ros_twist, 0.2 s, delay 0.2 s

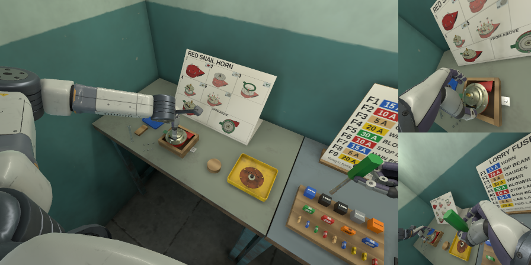R 475 -220 261, 8 95 -31, 100 -8 0, 11, tips 14 28 124, 15 64 125, 7 45 63, -10 43 56, -22 42 51. L 556 330 96, 0 2 -100, -90 -44 -1, 77, tips 15 -1 125, 24 -93 126, 7 -92 125, -10 -40 66, -21 -39 59. Base. Head 24 48. Camera 122 32 645, 61 27 -74, 41 -91 0

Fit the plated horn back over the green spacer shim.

right_twist: {linear: {x: 0.000, y: 0.000, z: 0.000}, angular: {x: 0.00, y: 0.00, z: 0.00}}
right_gripper: {position: 0.000}
right_thumb: {thumb_x: 0.000, thumb_y: 0.000, thumb_z: 0.000}
right_index: {index_x: 0.000, index_y: 0.000, index_z: 0.000}
right_middle: {middle_x: 0.000, middle_y: 0.000, middle_z: 0.000}
right_ring: {ring_x: 0.000, ring_y: 0.000, ring_z: 0.000}
right_little: {little_x: 0.000, little_y: 0.000, little_z: 0.000}
left_twist: {linear: {x: -0.001, y: 0.000, z: 0.003}, angular: {x: 0.00, y: 0.00, z: 0.00}}
left_gripper: {position: 0.077}
left_thumb: {thumb_x: 0.000, thumb_y: 0.000, thumb_z: 0.000}
left_index: {index_x: 0.000, index_y: 0.000, index_z: 0.000}
left_middle: {middle_x: 0.000, middle_y: 0.000, middle_z: 0.000}
left_ring: {ring_x: 0.000, ring_y: 0.000, ring_z: 0.000}
left_little: {little_x: 0.000, little_y: 0.000, little_z: 0.000}
cmd_vel: {linear: {x: 0.000, y: 0.000}, angular: {z: 0.00}}
head: {pan: 0.00, tilt: 0.00}
